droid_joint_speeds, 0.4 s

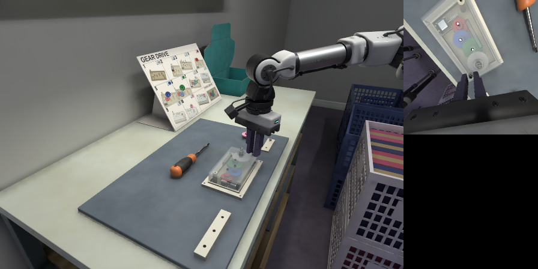R joints 84 109 -87 127 -73 82 149, 598 -121 65, 0 0 -100, 96 -29 0, 14. Torso joints 554. Camera 422 442 418, 46 -75 -47, -85 -52 0

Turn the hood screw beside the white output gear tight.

[-0.01, -0.23, 0.11, 0.00, -0.11, 0.22, -2.04, 0.87, -0.001]
